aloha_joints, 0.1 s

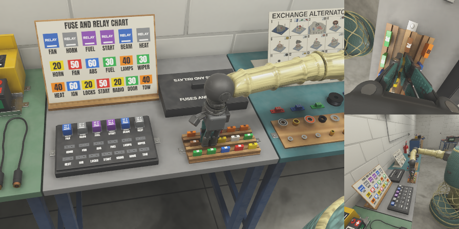R joints 95 50 84 122 91 87 7, 620 -160 842, 0 0 -100, 90 -43 0, 8. Torso joints 524. Base. Camera 109 450 1747, 53 -46 -71, -60 -79 6
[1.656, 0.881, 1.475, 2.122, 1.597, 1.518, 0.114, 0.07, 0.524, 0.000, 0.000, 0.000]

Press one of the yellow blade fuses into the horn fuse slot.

[1.656, 0.881, 1.475, 2.122, 1.597, 1.518, 0.114, 0.00, 0.524, 0.000, 0.000, 0.000]
